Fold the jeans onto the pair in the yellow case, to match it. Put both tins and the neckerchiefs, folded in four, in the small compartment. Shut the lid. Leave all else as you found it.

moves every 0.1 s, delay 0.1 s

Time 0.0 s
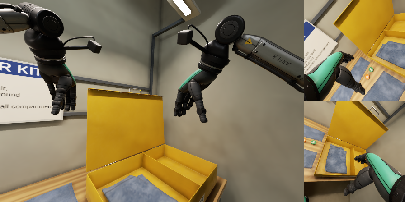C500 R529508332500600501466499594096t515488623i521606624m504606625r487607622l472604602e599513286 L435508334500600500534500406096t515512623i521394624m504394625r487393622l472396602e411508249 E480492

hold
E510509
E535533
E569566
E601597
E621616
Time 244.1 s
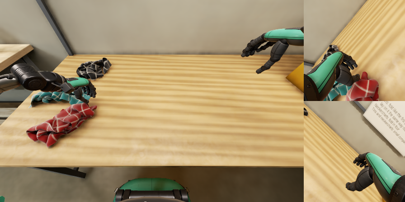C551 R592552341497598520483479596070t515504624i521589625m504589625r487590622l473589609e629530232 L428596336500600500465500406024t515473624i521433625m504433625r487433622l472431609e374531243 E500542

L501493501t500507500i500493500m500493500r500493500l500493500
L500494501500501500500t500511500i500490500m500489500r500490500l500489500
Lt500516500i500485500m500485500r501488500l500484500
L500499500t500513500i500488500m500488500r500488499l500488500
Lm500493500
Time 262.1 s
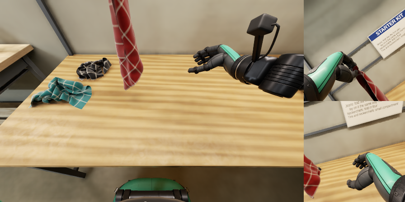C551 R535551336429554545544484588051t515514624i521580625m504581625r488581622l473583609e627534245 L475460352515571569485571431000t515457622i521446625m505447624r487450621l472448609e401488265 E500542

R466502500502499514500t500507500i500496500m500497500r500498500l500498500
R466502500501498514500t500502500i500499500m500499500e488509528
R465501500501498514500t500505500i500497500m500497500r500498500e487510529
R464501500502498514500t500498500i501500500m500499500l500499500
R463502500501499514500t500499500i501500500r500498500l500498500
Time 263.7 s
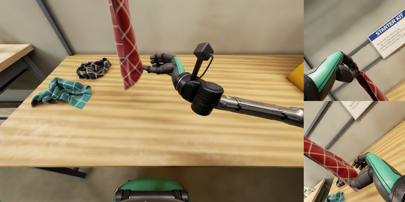C551 R500551337411515542543500590043t515518624i521576625m504576625r488577622l473579609e611553270 L475460352515571569485571431000t515457622i521446625m505447624r487450621l472448609e401488265 E500542

E501499
E505484
E512456
E520424
E526403
E526403
E520424
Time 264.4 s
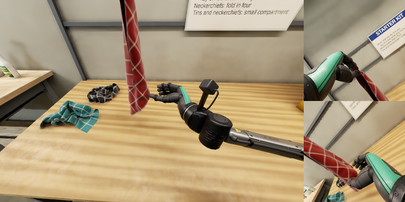C533 R509558333414515549550500587043t515518624i521576625m504576625r488577622l473579609e614560257 L486466350521571568480571432000t515457622i521446625m505447624r487450621l472448609e404495270 E505524

hold
hold
hold
hold
hold
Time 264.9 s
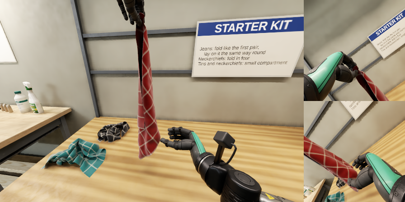C521 R514563332417515554555500584043t515518624i521576625m504576625r488577622l473579609e616565250 L492471350524571566476571433000t515457622i521446625m505447624r487450621l472448609e407500274 E508512

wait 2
R498486501501501501500e497504504 L500500499500498500500
R496472502501501502500r500499499l500499500e493508507 L500500499500496500500
R495467502501501502500t500501500m500499500e490510509 L500499500500495500500
R495467502501502502500t499500500r500499500e490505512 L500498500500495500500
R495467502502502502500t500505500i500497500m500499500 L501499499500494500500
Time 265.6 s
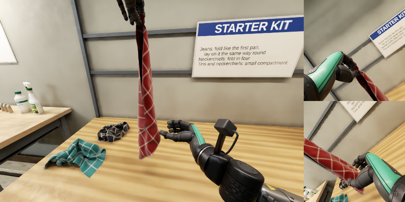C521 R513552332418513555556500583043t515518624i521576625m504576625r488576621l473578609e612567254 L492471350521571568480571432000t515457622i521446625m505447624r487450621l472448609e408498274 E508512

R495466502t500501500i500499500m500499500r500499500l500499500 L501500499500494500500
R496466502501501502500t500504500i500498500m500498500 L501500500500495500500
R496467502501501502500t500499500i500500501m500499500l500499500e492488515 L501500500500495501500
R495467502502502502500i500499500e492486516 L500500499500495501500
R495467502502502502500t500499500r500499500l500499500 L500499499501495500500
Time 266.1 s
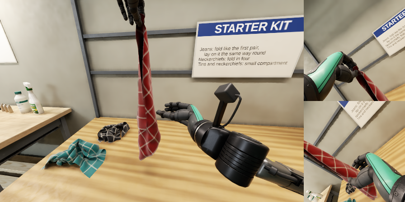C521 R510534334419509558558500582038t515521624i521574626m504574625r488575621l473577609e608562262 L492471350513571569486570430000t515457622i521446625m505447624r487450621l472448609e411495274 E508512

R495467502501501502500 L501499499500495500500
R496467502501501502500t500501500m500499500l500499500 L501500499500495500500
R496467502502501502500e490484513 L501500500500494500500
R495467502502502502500r500499500l500499500e489482514 L500499500500494500500
R495467502 L501499499500495500500
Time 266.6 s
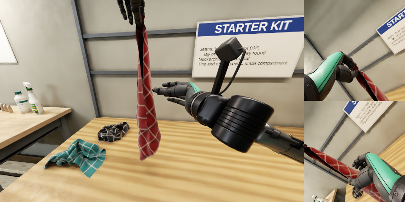C521 R508516335420504560560500580038t515520624i521573625m504573625r488574621l473576609e602554270 L492471350506571570493571430000t515457622i521446625m505447624r487450621l472448609e415493274 E508512

R495467502501501501500l500499500 L500500499500495500500
R496466502502501502500t500501500i500499500 L500499500500495500500
R496469502e490483509 L501499500500495500500
R497481501501501501500
hold
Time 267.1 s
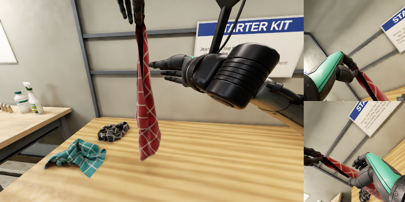C521 R505499336421501561561500579036t515521624i521572625m504573625r488573621l472575609e596546275 L492471350500571571500571429000t515457622i521446625m505447624r487450621l472448609e418491274 E508512

hold
hold
hold
R492497499500503500500
R484495499500506500500
